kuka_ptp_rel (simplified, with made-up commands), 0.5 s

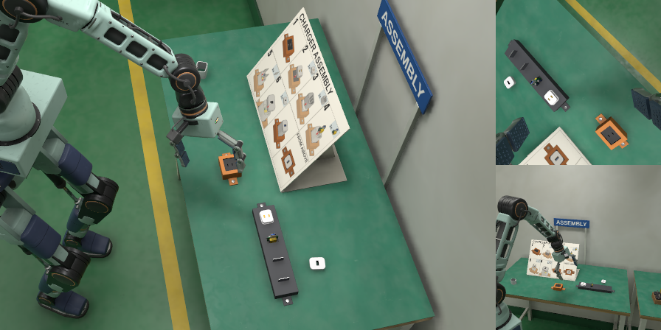R joints 0 22 10 111 -30 35 -54, 553 12 199, 29 -19 -94, -95 4 -30, 138. Torso joints 380. Base. Camera 779 -770 1508, -9 52 -85, 97 24 4

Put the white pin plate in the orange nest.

PTP_REL {A1 17.08, A2 12.34, A3 11.32, A4 -8.65, A5 20.39, A6 -10.73, A7 9.89}
SET_torso({t1 -1.0})
